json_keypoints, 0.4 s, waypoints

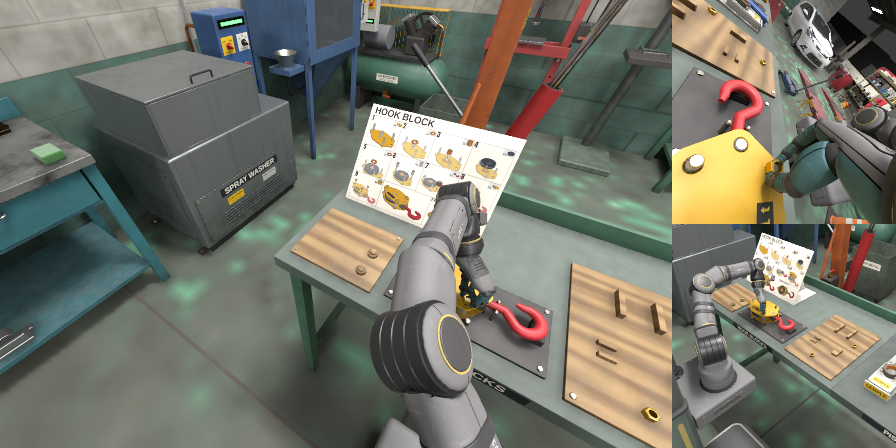R 426 137 66, 0 0 -100, -59 -81 0, 6, tips 13 26 104, 13 52 106, 6 38 53. Base. Camera 9 203 590, 61 38 -70, 53 -85 0
{"arm": {"points": [426.1, 137.2, 185.5, 434.0, 148.1, 65.5, 418.5, 126.8, 65.5], "thumb": [13.0, 25.6, 104.3], "index": [13.2, 51.5, 105.5], "middle": [5.5, 37.6, 53.1]}, "base": [0.0, 0.0, 0.000]}

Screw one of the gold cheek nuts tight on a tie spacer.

{"arm": {"points": [426.4, 138.1, 186.2, 433.4, 145.0, 66.2, 418.6, 131.5, 66.2], "thumb": [15.3, 41.5, 99.1], "index": [15.4, 36.1, 99.8]}, "base": [0.1, -0.1, 0.000]}
